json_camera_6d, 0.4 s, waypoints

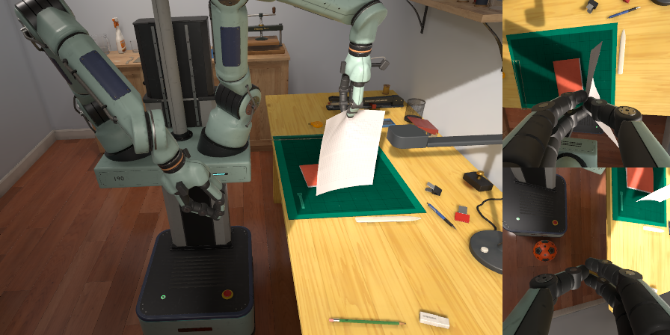R -99 109 920, 40 66 64, 91 -31 -26, 0, tips 0 -6 176, 15 7 178, -15 7 178. L 300 -176 1097, 3 77 64, 6 63 -77, 0, tips 0 7 178, 15 -7 179, -15 -7 179. Camera 1499, -4 -85 -52
{"right": {"position": [-0.099, 0.109, 0.920], "rotation": [-0.029, -0.687, 0.726, 0.914, -0.312, -0.259], "gripper": 0.000, "thumb": [0.000, -0.006, 0.176], "index": [0.015, 0.007, 0.178], "middle": [-0.015, 0.007, 0.178]}, "left": {"position": [0.300, -0.176, 1.097], "rotation": [0.998, -0.064, 0.027, 0.062, 0.634, -0.771], "gripper": 0.000, "thumb": [0.000, 0.007, 0.178], "index": [0.015, -0.007, 0.179], "middle": [-0.015, -0.007, 0.179]}}

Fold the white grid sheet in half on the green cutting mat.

{"right": {"position": [-0.099, 0.108, 0.920], "rotation": [-0.029, -0.686, 0.727, 0.914, -0.313, -0.259], "gripper": 0.000, "thumb": [0.000, -0.005, 0.176], "index": [0.015, 0.007, 0.178], "middle": [-0.015, 0.007, 0.178]}, "left": {"position": [0.300, -0.180, 1.091], "rotation": [0.977, 0.083, -0.195, -0.209, 0.530, -0.822], "gripper": 0.000, "thumb": [0.000, 0.003, 0.176], "index": [0.015, -0.004, 0.178], "middle": [-0.015, -0.004, 0.178]}}
